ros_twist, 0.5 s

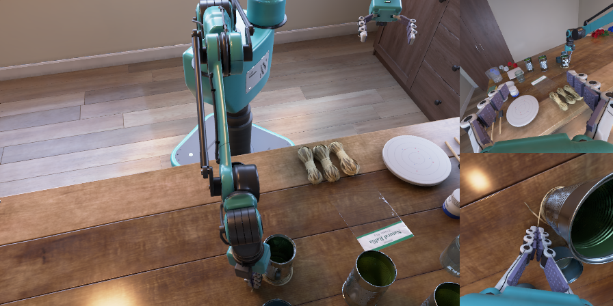R 514 -752 26, 10 7 -99, 97 20 11, 1. L 540 -60 324, 39 -90 -17, -92 -39 -3, 116. Camera 675 -1116 928, -35 56 -75, 85 53 0

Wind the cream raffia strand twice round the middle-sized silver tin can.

right_twist: {linear: {x: 0.007, y: 0.001, z: -0.006}, angular: {x: 0.00, y: -0.03, z: 0.11}}
right_gripper: {position: 0.000}
left_twist: {linear: {x: 0.000, y: 0.000, z: 0.000}, angular: {x: 0.00, y: 0.00, z: 0.00}}
left_gripper: {position: 0.116}
